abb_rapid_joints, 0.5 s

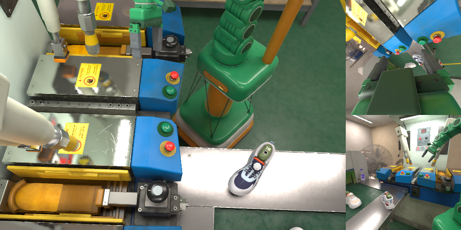R joints 3 -3 18 26 -11 21 74, 519 -12 354, 37 40 -84, -87 -16 -46, 94. Camera 867 456 981, -35 -35 -87, -73 68 2
MoveAbsJ [2.6,-2.7,17.9,26.1,-11.3,20.9,74.3], vmax, fine, tool0;
g_MoveTo 94.0;

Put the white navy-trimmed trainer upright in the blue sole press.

MoveAbsJ [-16.4,-2.8,0.7,28.7,-10.3,16.0,74.9], vmax, fine, tool0;
